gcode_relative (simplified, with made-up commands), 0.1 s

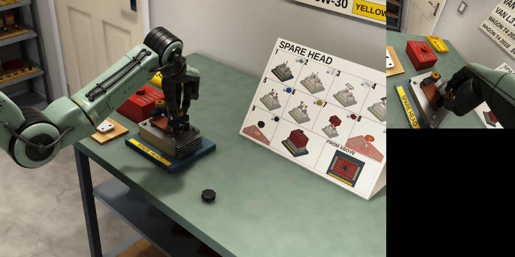R 733 127 141, 0 -1 -100, 83 56 0, 16, tips 20 39 148, 31 74 150, 8 74 150, -13 50 69. Base. Camera 111 -810 785, 49 69 -53, 81 -58 0

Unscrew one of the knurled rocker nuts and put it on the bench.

G91 G1 X0.0 Y0.0 Z0.0 A-0.1 B0.0 C7.7 S1.3
M100 (thumb) -0.1 -1.1 0.1
M100 (index) -0.5 1.0 0.0
